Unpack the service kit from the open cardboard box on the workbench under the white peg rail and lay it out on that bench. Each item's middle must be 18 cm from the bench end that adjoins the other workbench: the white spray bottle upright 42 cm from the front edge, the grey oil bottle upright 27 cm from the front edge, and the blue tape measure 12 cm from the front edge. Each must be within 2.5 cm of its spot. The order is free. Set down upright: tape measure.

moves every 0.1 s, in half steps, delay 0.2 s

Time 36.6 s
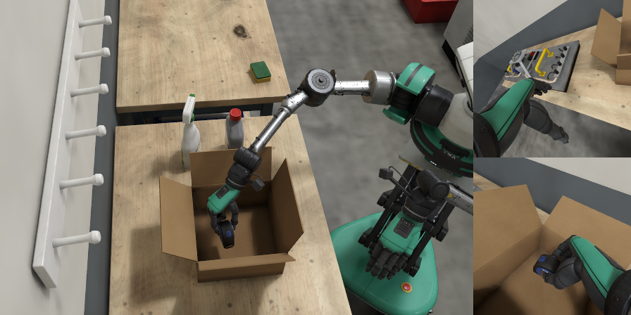C553 R503812425518591462412498453016t514524624i515566625m507545562r490542556l478542551e569762521 L599776385500600499561501579096t515512623i521394624m504394625r487393622l472396602e692764396

R540410567500462498500e505490567
R540412569500462498500
R540410569500462498500
R541416571502462498500
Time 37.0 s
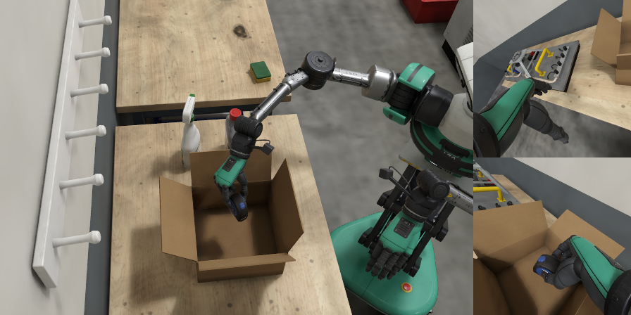C553 R511795438526591467426498433016t514524624i515566625m507545562r490542556l478542551e570760536 L599776385500600499561501579096t515512623i521394624m504394625r487393622l472396602e692764396

R541416573502464498500
R542420575500466498500
R540424579500470498500
R541432583500474498500
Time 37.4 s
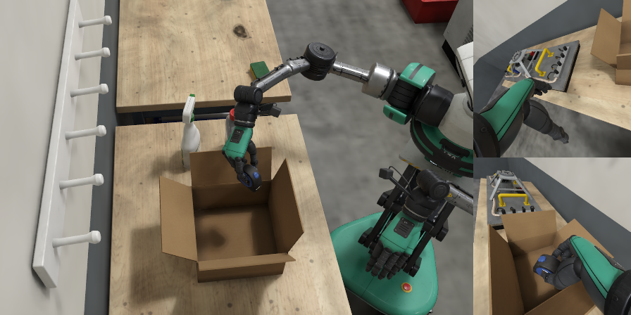C553 R520779453533591475444498417016t514524624i515566625m507545562r490542556l478542551e572759544 L599776385500600499561501579096t515512623i521394624m504394625r487393622l472396602e692764396

R540444587502478498500
R541458589502482498500
R539476592502484498500
R539494592500488500500
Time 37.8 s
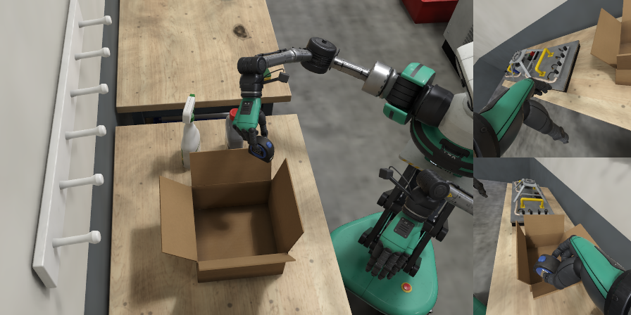C553 R528768470537591480457498410016t514524624i515566625m507545562r490542556l478542551e574761553 L599776385500600499561501579096t515512623i521394624m504394625r487393622l472396602e692764396

R537514590500492500500
R534532589
R534548585502496498500
R533562581e541564554 Le500498500
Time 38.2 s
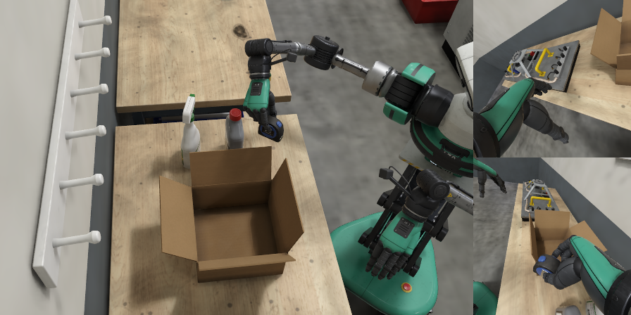C553 R535771488537591482461497408016t514524624i515566625m507545562r490542556l478542551e580770566 L599776385500600499561501579096t515512623i521394624m504394625r487393622l472396602e692764396

R529572575
R525582572500498498500
R522588569502496498500
R519590565500492498500e548548532
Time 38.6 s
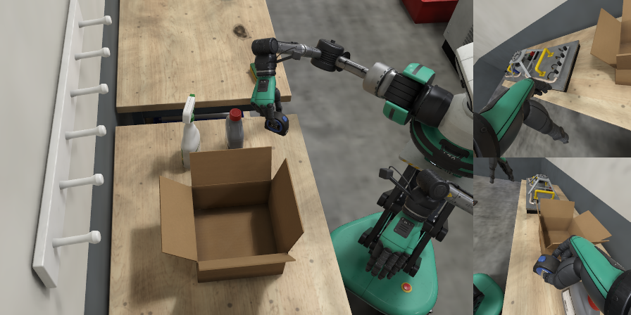C553 R541785503538591482463498407016t514524624i515566625m507545562r490542556l478542551e590782577 L599776385500600499561501579096t515512623i521394624m504394625r487393622l472396602e692764396

R513592559500490500500e545544525
R510594551500490500500e539536520
R506598544502490500500e532528515
R504596536502490500500e525520511
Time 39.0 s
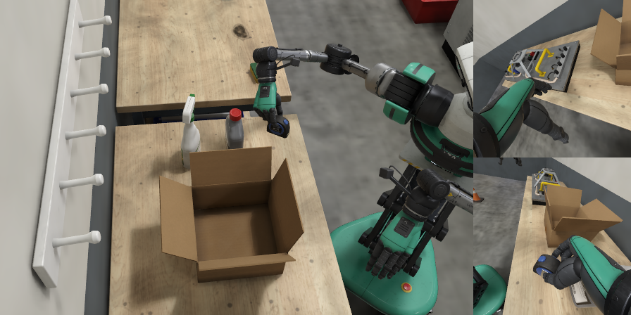C553 R544804516539591485468498405016t514524624i515566625m507545562r490542556l478542551e599791583 L599776385500600499561501579096t515512623i521394624m504394625r487393622l472396602e692764396

R502592526500490500500e518516506
R500586518500492500500e513512503
R498576511500494500500e506510501
R499564506e504508499
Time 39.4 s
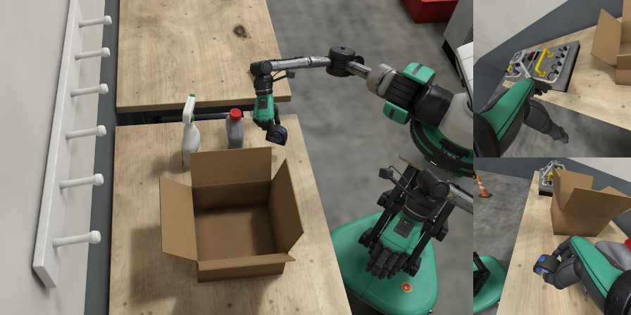C553 R544824521541590487474498403016t514524624i515566625m507545562r490542556l478542551e603795584 L599776385500600499561501579096t515512623i521394624m504394625r487393622l472396602e692764396

R500552502
R500536500
R500524500
R500512500
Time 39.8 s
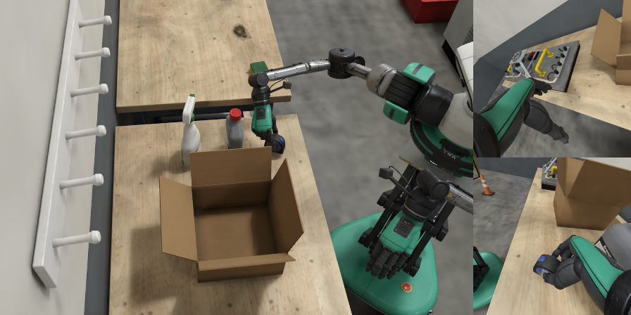C553 R544835522541590488476498403016t514524624i515566625m507545562r490542556l478542551e604796584 L599776385500600499561501579096t515512623i521394624m504394625r487393622l472396602e692764396

R500504500
hold
hold
Rt501509498i501491498
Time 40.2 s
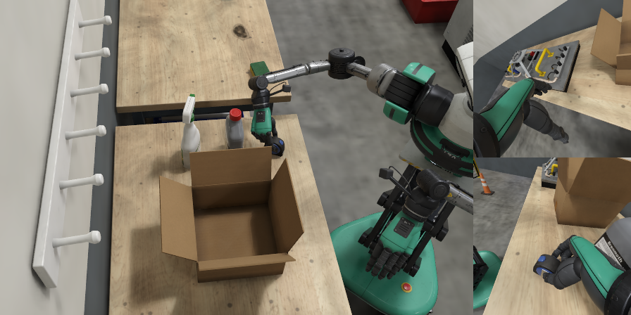C553 R544837522541591488476498403017t515524624i515567626m507545562r490542556l478542551e604796584 L599776385500600499561501579096t515512623i521394624m504394625r487393622l472396602e692764396

Rt500499500i500499500
R502496500i500501500
Rt500498500i500501500
R500496502t500498500i500502500
R500494502t500498500i500502500
R500486500t500493500i500509500m500499504r500499504l501498502
R498474500t501488500i501514500m500499506l500499503
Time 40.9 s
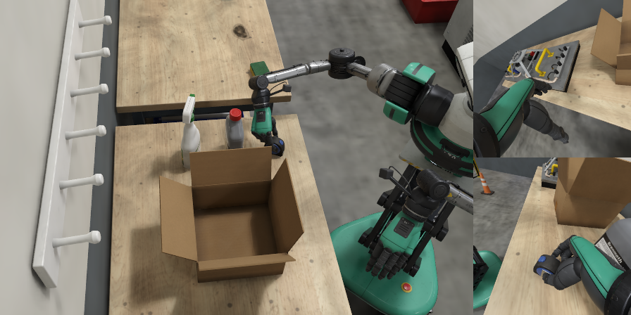C553 R544836522541591488476498403021t514522625i514569626m507545562r490542556l478542551e604796584 L599776385500600499561501579096t515512623i521394624m504394625r487393622l472396602e692764396

R496450501t501484500i501517500m500501507r500497505l501498506
R494428501i500513500m500500506r500499505e489492496
R494414499m500500506r500500504l500500503
R494414499r500501503l500500502
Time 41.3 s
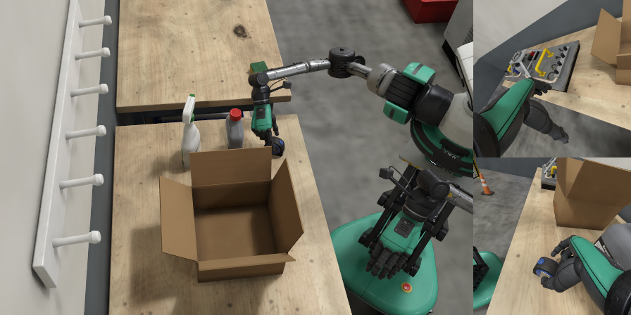C553 R544829522541591488476498403041t515508625i515585626m507545569r490540561l479540555e603795584 L599776385500600499561501579096t515512623i521394624m504394625r487393622l472396602e692764396

R496424501r500500502l500500502
R496440501r500500502
R496458501
R498474500l500499501
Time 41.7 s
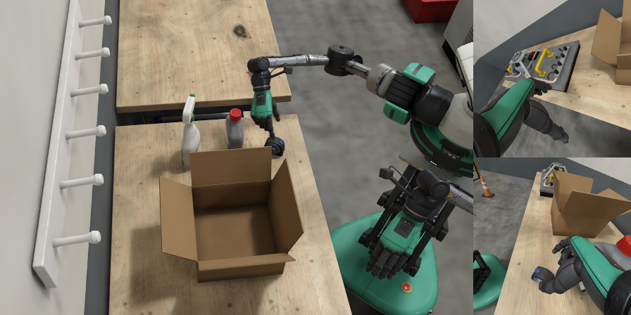C553 R543813523541591488475498403048t515504625i515589626m507544574r490540565l479540559e600792583 L599776385500600499561501579096t515512623i521394624m504394625r487393622l472396602e692764396

R500488500
R500496500
hold
hold
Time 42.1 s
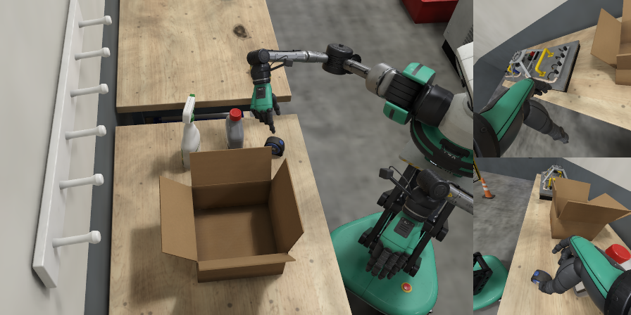C553 R542809523541591488476498403048t515504625i515589626m507544574r490540566l478539560e599790583 L599776385500600499561501579096t515512623i521394624m504394625r487393622l472396602e692764396

hold
hold
hold
hold
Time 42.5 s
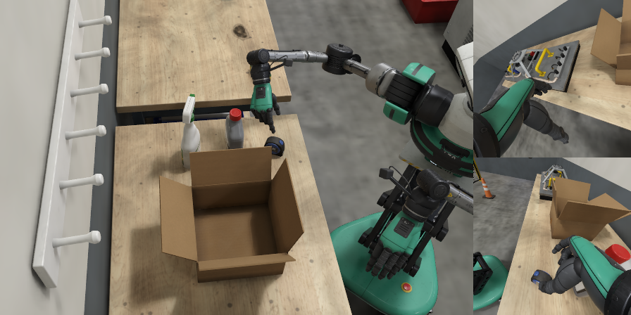C553 R542809523541591488476498403048t515504625i515589626m507544574r490540566l478539560e599790583 L599776385500600499561501579096t515512623i521394624m504394625r487393622l472396602e692764396

hold
hold
hold
hold
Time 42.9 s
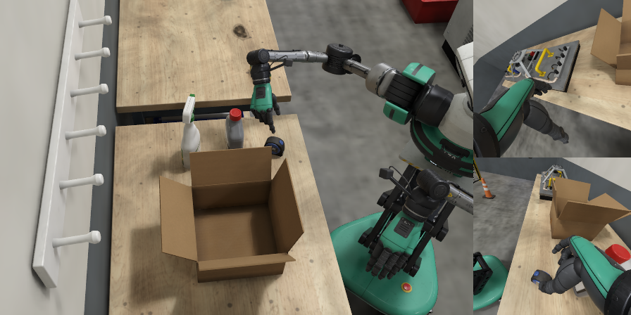C553 R542809523541591488476498403048t515504625i515589626m507544574r490540566l478539560e599790583 L599776385500600499561501579096t515512623i521394624m504394625r487393622l472396602e692764396

done
